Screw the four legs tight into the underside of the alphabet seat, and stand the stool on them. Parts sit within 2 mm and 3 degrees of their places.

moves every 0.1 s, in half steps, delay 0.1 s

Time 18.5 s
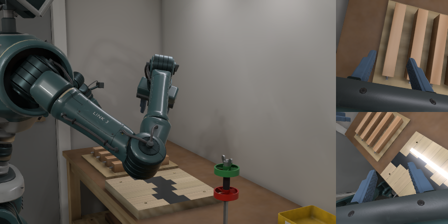C511 R489568595487572568595529488058e487574498 L435604701547585523545499411058e343521689

L515536504e477642493
L519556507499498502500e479686479
L524564509
L530560503499498502500
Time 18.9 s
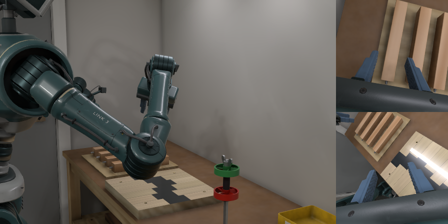C511 R489568595487572568595529488058e487574498 L437610702546586524546500411051e339545687

L524548503
L512528501
hold
hold
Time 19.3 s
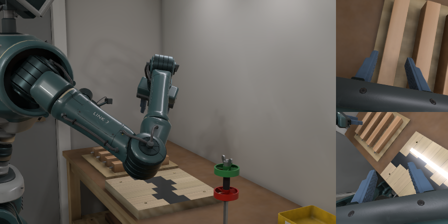C511 R489568595487572568595529488058e487574498 L443620703545586524546500411051e344562684

hold
hold
hold
L510518507500500500503
L519536514500502500500
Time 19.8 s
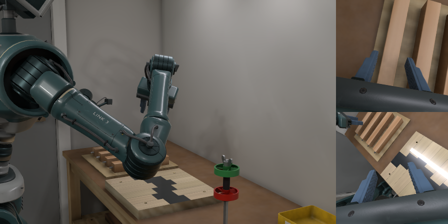C511 R489568595487572568595529488058e487574498 L443620703545586524546500411051e343562684

R498496508501496498500 L521542512
R496490515503490497500 L518534509500500500460
R491480524504482493500 L509522505500500500460
R488474534505478489500 L503508503501500498460
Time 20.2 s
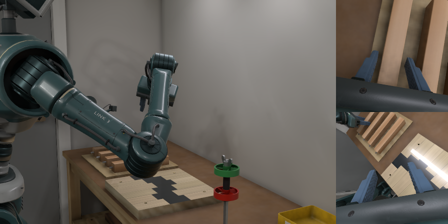C511 R489567597485572568596527493058e488573500 L447628705545586523545500411046e348569682

R486468540506474487500 L499500502500500500460
R486466542506472487500 L500500500500500500466
R485464544506470487500 L500500500
R485464544506470485500
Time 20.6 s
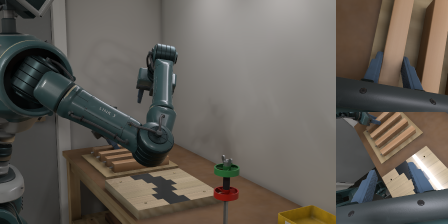C511 R486560606479571567598518512058e491570509 L448629705546586523545500411034e348570681

R483466543506472485500 L500492500
R486466542506472487500 L500480500
R486468540506472487500 L502456501499506496500
R487470538506474487500 L505436497498512493500
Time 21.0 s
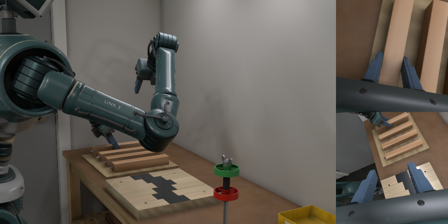C511 R483553615472571565594507534058e494564521 L447626705546586523545500411034e348569682

R490476528505482491500 L507422492497520489500
R493484519504488495500 L511416484496526484500
R498492508 L515426471495530482500
L518442459495532482500
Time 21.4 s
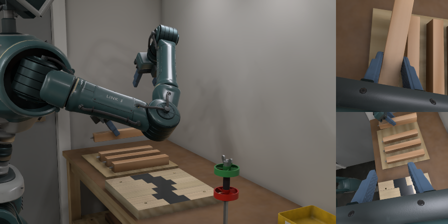C511 R481548620468571563589500545058e495560529 L449610703556582513530494405034e344559685

R500500500500500500500 L520452454495532482500
L520456452495532482500
L521458450493532481500
L519458449492532483500
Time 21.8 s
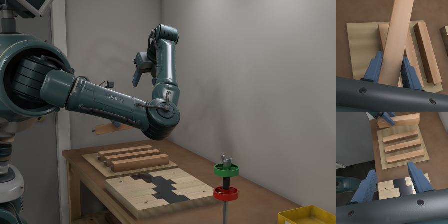C511 R481548620468571563589500546058e495559529 L452600693567574495506488401034e341551687

L519458449495532482500
L519458447495532482500
L519460447493532481500
L519462447493530481500
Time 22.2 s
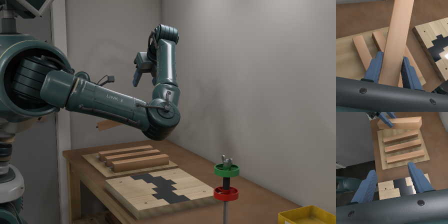C511 R481548620468571563589500546058e495559529 L456591682573564475481484403034e341552686

L517470447494530484500
L518474445494532484500
L518478445493532481500
L520480445493532481500
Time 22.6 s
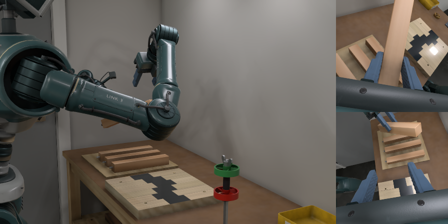C511 R481548620468571563589500545058e495559529 L460585670572553455457484411034e345560685

L519482443493532481500
L519480443493532481500
L516480444495530482500
L516480446495530482500
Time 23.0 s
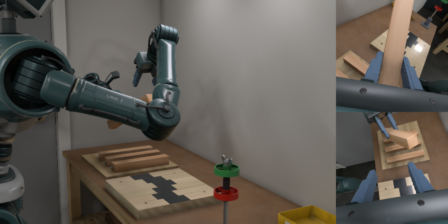C511 R481548620468571563589500545058e495559529 L463581660567542439438487423034e352570683

L516480446492532483500
L516480446492532483500
L515482448494530484500
L514484452494526484500
